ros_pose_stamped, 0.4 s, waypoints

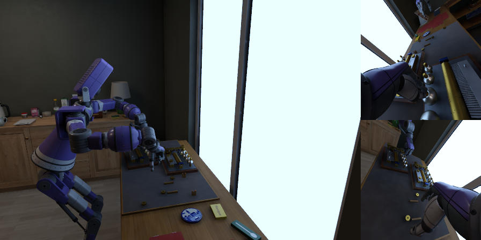R 469 -430 206, 0 0 -100, 54 84 0, 47, tips 15 4 124, 15 89 126, 7 43 74, -10 40 66. L 487 90 110, 1 -1 -100, -49 87 -1, 0, tips 15 -38 125, 24 -46 124, 6 -46 123, -10 -41 61. Base. Camera 316 -1503 748, 25 93 -27, 97 -26 0
right_pose: {position: {x: 0.4690, y: -0.4303, z: 0.2059}, orientation: {x: 0.282, y: 0.959, z: -0.001, w: 0.003}}
right_gripper: {position: 0.0473}
right_thumb: {thumb_x: 0.0150, thumb_y: 0.0040, thumb_z: 0.1243}
right_index: {index_x: 0.0151, index_y: 0.0893, index_z: 0.1256}
right_middle: {middle_x: 0.0065, middle_y: 0.0433, middle_z: 0.0741}
right_ring: {ring_x: -0.0099, ring_y: 0.0402, ring_z: 0.0657}
left_pose: {position: {x: 0.4872, y: 0.0899, z: 0.1096}, orientation: {x: -0.255, y: 0.967, z: -0.005, w: 0.006}}
left_gripper: {position: 0.0000}
left_thumb: {thumb_x: 0.0146, thumb_y: -0.0378, thumb_z: 0.1249}
left_index: {index_x: 0.0241, index_y: -0.0463, index_z: 0.1244}
left_middle: {middle_x: 0.0062, middle_y: -0.0462, middle_z: 0.1230}
left_ring: {ring_x: -0.0101, ring_y: -0.0408, ring_z: 0.0614}
base: {forward: 0.0000, left: 0.0000, turn_left: 0.000}

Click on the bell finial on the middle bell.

right_pose: {position: {x: 0.4706, y: -0.4298, z: 0.2058}, orientation: {x: 0.289, y: 0.957, z: -0.001, w: 0.001}}
right_gripper: {position: 0.0463}
right_thumb: {thumb_x: 0.0149, thumb_y: 0.0046, thumb_z: 0.1242}
right_index: {index_x: 0.0152, index_y: 0.0895, index_z: 0.1256}
right_middle: {middle_x: 0.0066, middle_y: 0.0433, middle_z: 0.0742}
right_ring: {ring_x: -0.0099, ring_y: 0.0402, ring_z: 0.0658}
left_pose: {position: {x: 0.4856, y: 0.0871, z: 0.1210}, orientation: {x: -0.250, y: 0.968, z: -0.001, w: 0.000}}
left_thumb: {thumb_x: 0.0162, thumb_y: -0.0479, thumb_z: 0.1222}
left_index: {index_x: 0.0227, index_y: -0.0433, index_z: 0.1236}
left_middle: {middle_x: 0.0058, middle_y: -0.0451, middle_z: 0.1225}
left_ring: {ring_x: -0.0101, ring_y: -0.0408, ring_z: 0.0615}
base: {forward: 0.0003, left: -0.0003, turn_left: 0.000}
